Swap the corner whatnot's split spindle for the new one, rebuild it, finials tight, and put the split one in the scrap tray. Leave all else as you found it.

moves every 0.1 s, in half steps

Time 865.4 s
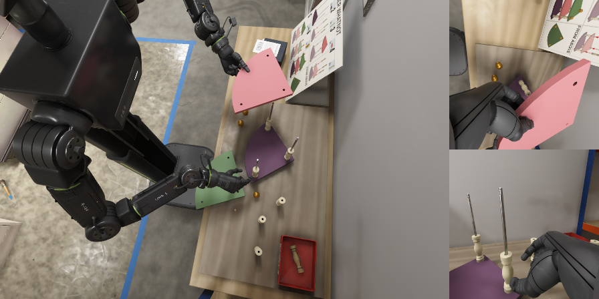C570 R503703300561568541573471439020t513517604i513563605m505536562r492534555l482533550e394674258 L510667379568492427493400504006t513468603i519451604m505450604r492464547l482465543e448612468

R452348557392482420500e445504532 L532500364498484501500t508459469i497523487
R472352564397482423500t500499500e481504522 L530500363498484501500
R486368560408484430500e508504506 L523502361499482502500
R491394550426486444500 L510502364499484502500
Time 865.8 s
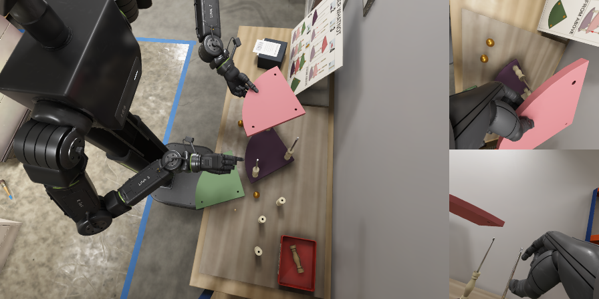C570 R498679308584553513555419477023t512515604i512564606m505537563r492534555l482533550e388674262 L516667358574492433493400504006t513468603i519450604m505450604r492464547l482465543e473618453

R493422535446490457500 L495500373499484502500
R494448523465494472500 L487498394498488501500
R496472514481496485500 L484498421498490501500
R496486507 L486498450
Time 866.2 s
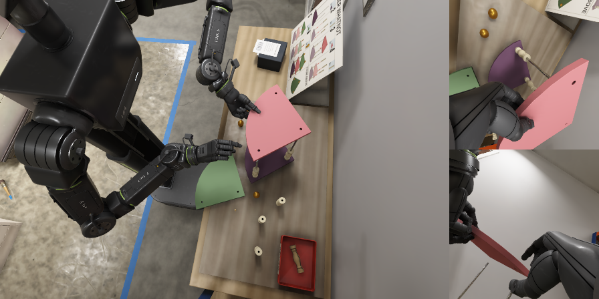C570 R497669312592539505539408501023t512515604i512564606m505537563r492534555l482533550e390674261 L516667340579492439493400504006t513468603i519450604m505450604r492464547l482465543e486624435

hold
hold
hold
hold
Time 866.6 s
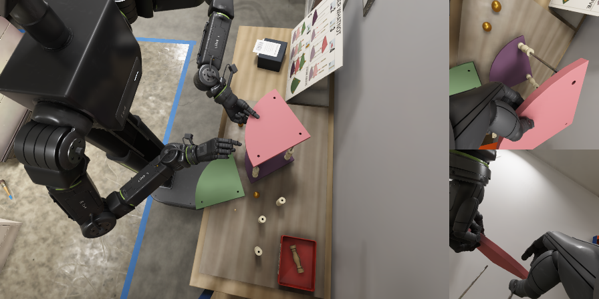C570 R497668313593538505538407502023t512515604i512564606m505537563r492534555l482533550e390674261 L515668337580492440494400504006t513468603i519450604m505450604r492464547l482465543e487626431

hold
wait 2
R497498503
hold
hold
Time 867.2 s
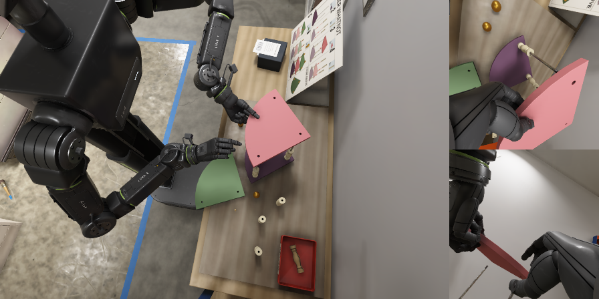C570 R497668313593538505538407502023t512515604i512564606m505537563r492534555l482533550e390674261 L515668337580492440494400504006t513468603i519450604m505450604r492464547l482465543e487626431

hold
hold
R515496500t500501500i500498499
R530494502
R544492502499500502500
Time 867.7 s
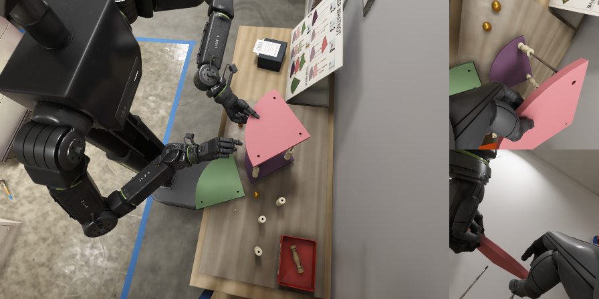C570 R499668313593538505538407502022t512515604i512563605m505537563r492534555l482533550e392675262 L515668337580492440494400504006t513468603i519450604m505450604r492464547l482465543e487626431

R549490503t500502500i500498500
R547490503t500504500i500496500
R538490504498500501500
R523494502t500504500i500496500
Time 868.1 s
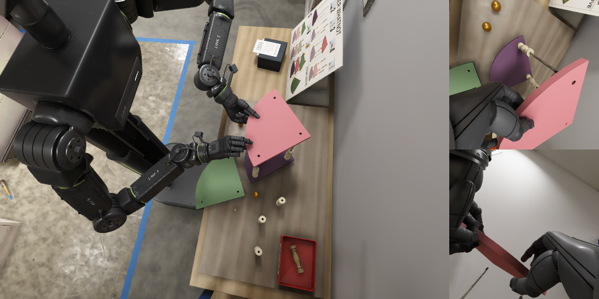C570 R507667314592539505539408503017t513518604i513559605m505537563r492534555l482533550e398677265 L515668337580492440494400504006t513468603i519450604m505450604r492464547l482465543e487626431

Rt500504500i500497500
Rt500499500i500501500
Rt500504499i500496499m500500499r500500499l500500499
Rt500501500i500499500r500499500l500501500
Rt500503500i500497500l500500501
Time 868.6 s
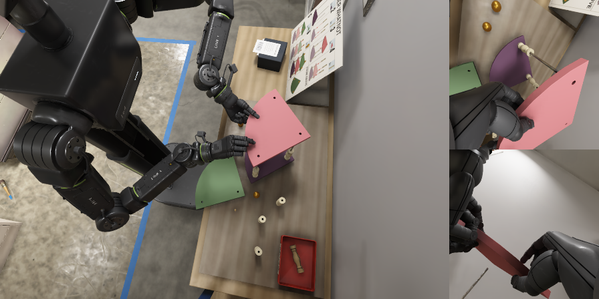C570 R509666314592539505539408503012t513522604i513556605m505537562r492534555l482533550e399677265 L515668337580492440494400504006t513468603i519450604m505450604r492464547l482465543e487626431

Rt500502501i500498501r500500501l500500501
Rt500503501i500497501m500500501
Rt500503500i500496500
Rt500505500i500494500
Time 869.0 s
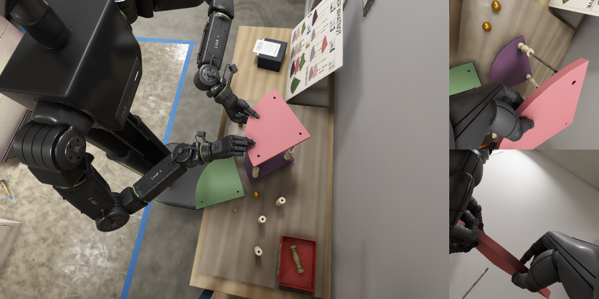C570 R509666314592539505539408503007t513525605i513553606m505536562r492534556l482533550e399677265 L515668337580492440494400504006t513468603i519450604m505450604r492464547l482465543e487626431

Rt500505500i501494500
Ri501495500
Rt500502499i500497499
Rt501507497i501492497m500500498r500500498l500500498
